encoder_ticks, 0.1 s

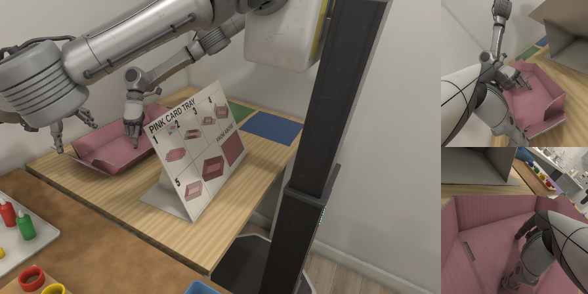R joints 54 5 -83 28 -61 59 71, 542 87 18, 0 1 -100, -52 85 1, 53, tips 11 3 134, 16 97 136, 7 47 79, -11 44 70. L joints 27 63 -41 86 125 -64 -89, 527 341 152, 0 -31 -95, -1 95 -31, 104, tips 9 10 133, 24 -111 135, 6 -111 135, -11 -112 131. Torso joints 941. Base. Camera -196 785 630, 40 -74 -54, -86 -51 7
2664,2101,1104,2367,1351,2722,2853,53,11,3,134,16,97,136,7,47,79,-11,44,70,2354,2760,1585,3024,3471,1315,1036,104,9,10,133,24,-111,135,6,-111,135,-11,-112,131,941,0,0,2048

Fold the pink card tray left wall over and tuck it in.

2663,2096,1100,2359,1347,2719,2853,55,10,3,133,16,100,135,7,47,79,-11,44,69,2353,2756,1596,2981,3479,1283,1007,98,9,5,134,24,-110,136,6,-110,135,-11,-108,131,940,0,0,2048
